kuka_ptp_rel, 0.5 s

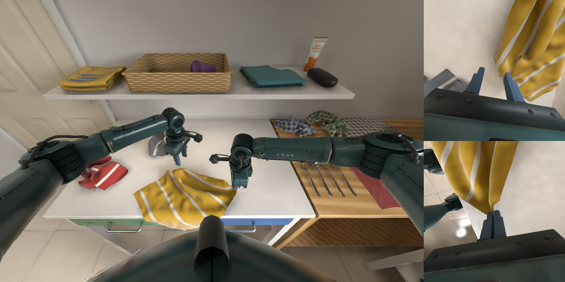R joints 74 29 -98 100 -107 77 -16, 418 -89 889, 0 0 -100, 100 0 0, 2. L joints 69 25 -80 74 71 -86 -64, 535 132 907, 0 0 -100, -93 38 0, 42. Torso joints 472. Base. Head 0 43. Camera 112 0 1405, 73 0 -68, 0 -100 0

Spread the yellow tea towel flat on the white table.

R: GRIP(1.2)
L: PTP_REL {A1 -0.44, A2 -1.15, A3 -0.22, A4 -1.76, A5 -0.43, A6 0.76, A7 -0.50}
L: GRIP(44.6)
